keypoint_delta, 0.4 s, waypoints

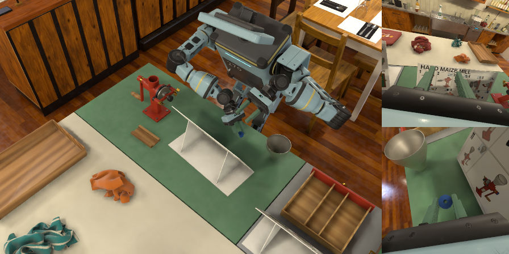R 252 1430 1164, 40 75 -53, -79 -1 -61, 31. L 220 1135 1022, -74 40 -54, -60 -1 80, 50. Base. Camera 1501, 0 76 65, 100 0 0

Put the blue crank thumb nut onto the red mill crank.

R500500501475499481524499519 L500499501500501500500501501 B487458499
